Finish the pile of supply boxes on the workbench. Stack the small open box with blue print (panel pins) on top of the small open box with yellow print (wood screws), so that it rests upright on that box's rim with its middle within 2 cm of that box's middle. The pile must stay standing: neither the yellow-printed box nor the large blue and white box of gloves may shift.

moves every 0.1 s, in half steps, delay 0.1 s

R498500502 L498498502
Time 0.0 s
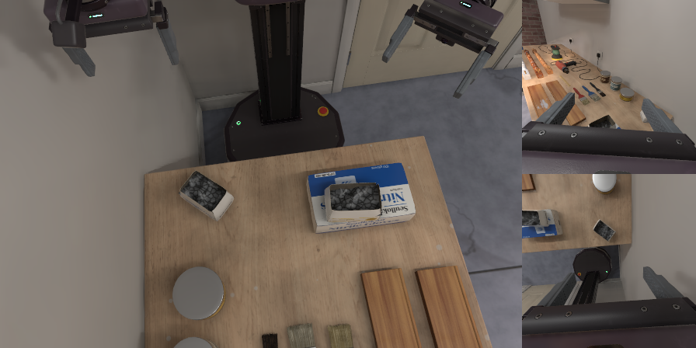C567 R447613344500600500401500488110e466553418 L553630346444526421418497558110e617668442

R498504502 L498502502
R498512504e499514496 L498512504e500514498
R498526504e494530497 L498526504e500528498
R498538502e497540496 L498538502e500538498
R498548502e507544495 L498546502e498546504
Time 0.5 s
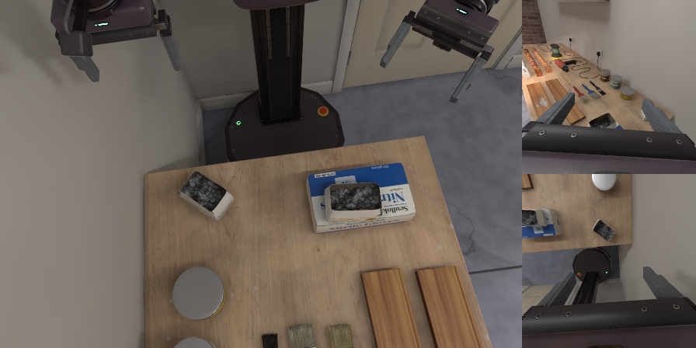C567 R447620344500600500401500488110e466558418 L553637346444526421418497558110e617673442

R498550502e509546493 L498550502e495548505
R498544504e503542494 L498542504e498544502
R496540503e499540496 L498536504e500538498
R496538503e499540496 L498538504e500538498
R498538504e497540496 L498538502e500538498
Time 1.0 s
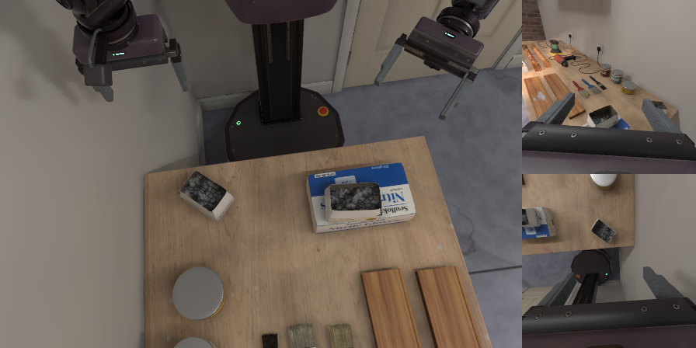C567 R447631344500600500401500488110e468570418 L553648347444526421418497558110e616686443

R498538502e497540496 L498538502e500538498
R498538502e497540496 L498536502e502538498
R498538502e496540498 L498536504e502538498
R498540502e496540498 L498538504e500538498
R498538504e497540496 L498538502e500540498
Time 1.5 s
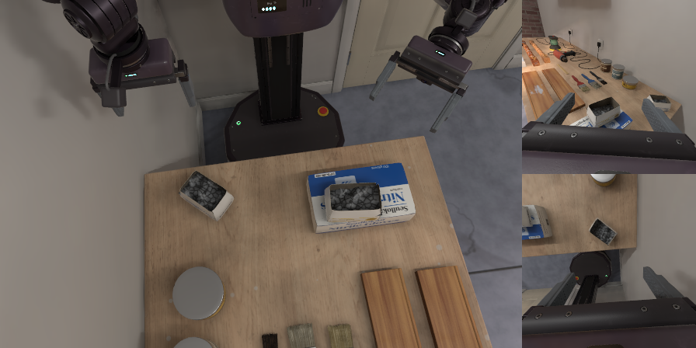C567 R447642344500600500401500488110e467581418 L553659347444526421418497558110e616696443

R498534504e494540497 L498534502e503536494
R498526502e484536498 L498524502e507528491
R498512502e486520498 L498512502e507514493
L498502504
hold
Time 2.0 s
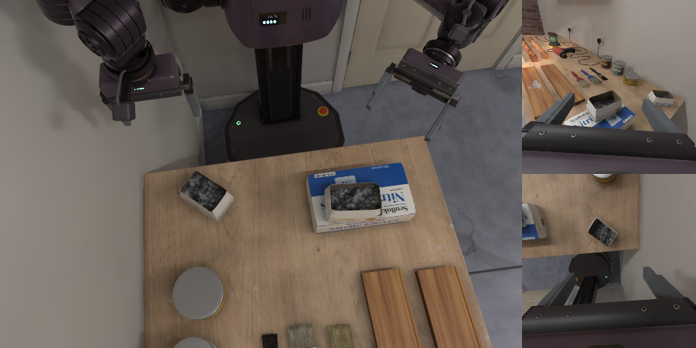C567 R447648344500600500401500488110e465588418 L553665346444526421418497558110e617702442

R498502504
hold
hold
L482504496500504496500
L463512491501508492500
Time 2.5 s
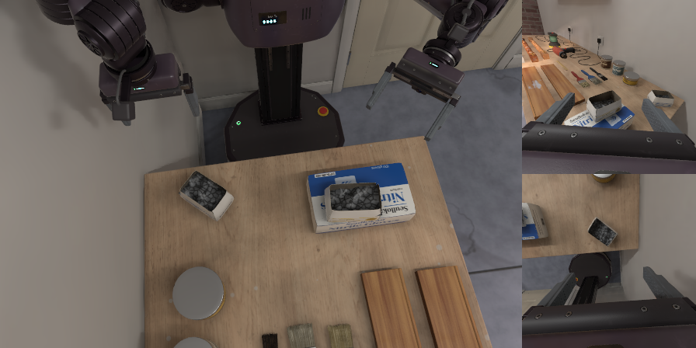C567 R447648344500600500401500488110e466588418 L551665346443526422419498559110e618702441

L437522484503516488500
L418528476506526483500e502466422
L409530470507534477500e483466393
L403530470507540475500e470462383
L401530473507544473500e468444387
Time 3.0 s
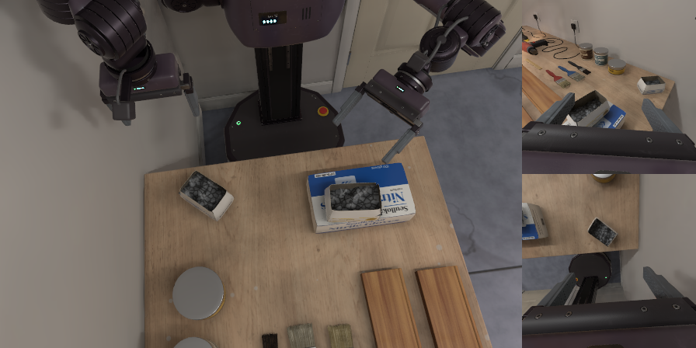C567 R447648344500600500401500488110e466588418 L530673338431542441437507578110e616693419

L400530475507550473500e467428395
L402530476507554475500e456418400
L405530474507556477500e442410402
L406528476506558481500e427406408
L406528478506560485500e410400416
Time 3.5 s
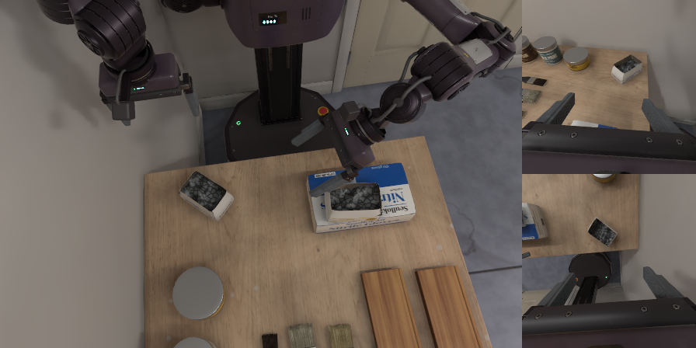C567 R447648344500600500401500488110e466588418 L504682330423561483486510599110e603670391

L410528481506558487500e388398426
L414530481505552491500e370398441
L421528486505546495500e360410458
L431526489504538497500e350426477
L437528490504532497500e336450491
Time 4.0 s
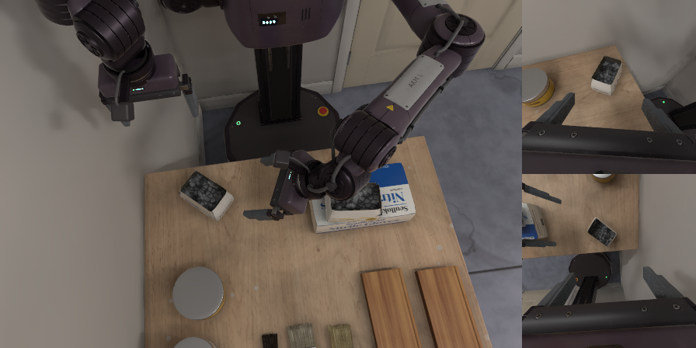C567 R447648344500600500401500488110e466588418 L479691324431567526537502593110e568645377

L435532492504530499500e336482506
L426536499504532502500e351526514
L436538512502526500500e400544512
L453536522502514500500e455538506
L478526517502504500500e486524500
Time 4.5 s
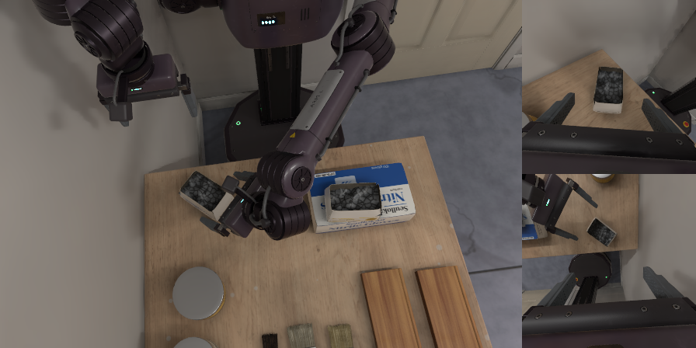C567 R446648344500600500401500488110e466588418 L463700325439567542557500582110e536647379

L495510509
hold
L501500504
hold
hold
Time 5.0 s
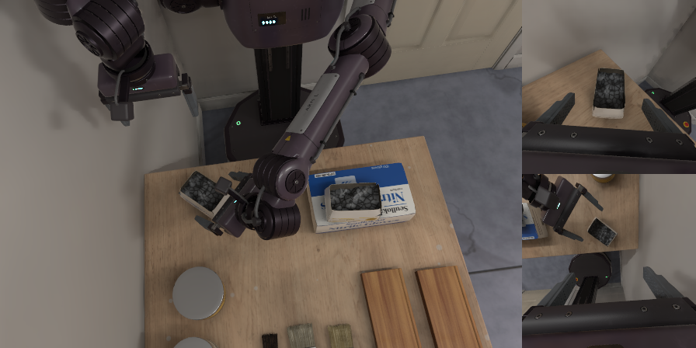C567 R446648344500600500401500488110e466588418 L462701325439566543557500582110e536648379

hold
L505498507
L505498509
hold
hold
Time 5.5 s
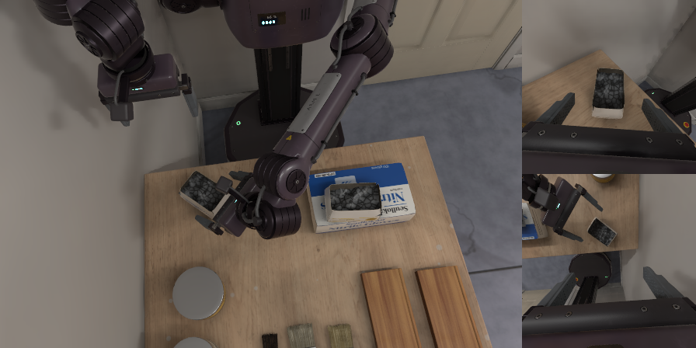C567 R447648344500600500401500488110e466588418 L463701326439566543557500582110e537647378

L503498504
L501500506
L492514513
L479528522e504512497
L468536530e509512495
L466538530e500516498
L470532527500500502500e492520501
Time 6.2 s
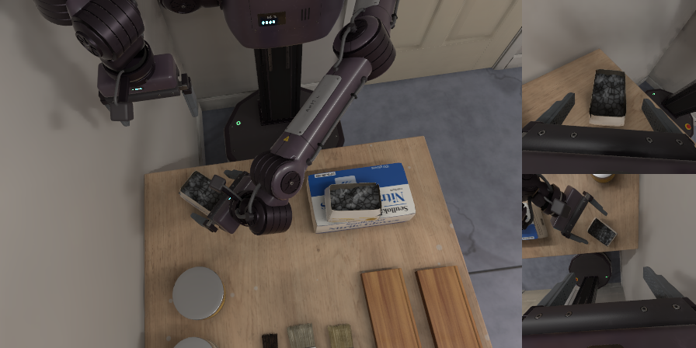C567 R447648344500600500401500488110e466588418 L456709330439566543557500582110e538649378

L479524522
L491512511
hold
hold
L503498504
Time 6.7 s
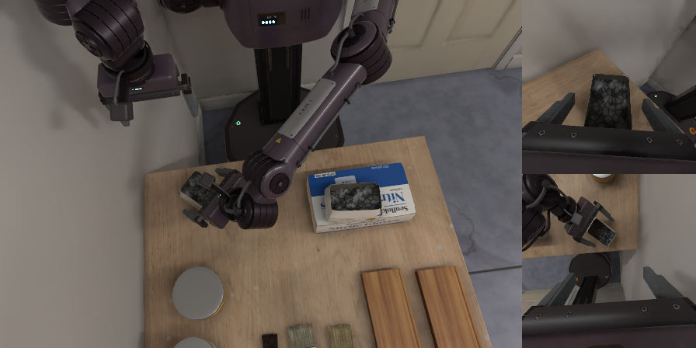C567 R447648344500600500401500488110e466588418 L453713333438566543557500582110e537651378

hold
L503498504500500500460
L503498504500500500460
L501498504500500500460
L502498502500500500460
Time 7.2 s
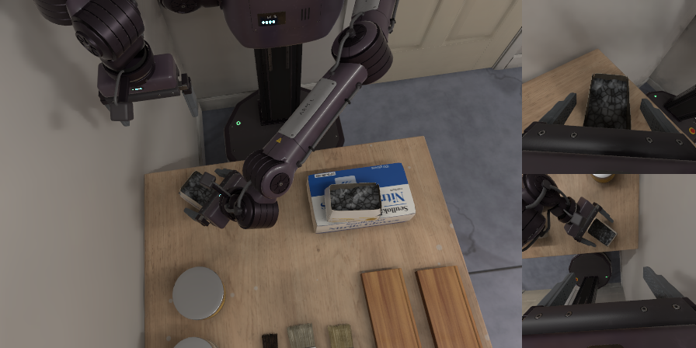C567 R447648344500600500401500488110e466588418 L453713333438566543557500582090e537651378

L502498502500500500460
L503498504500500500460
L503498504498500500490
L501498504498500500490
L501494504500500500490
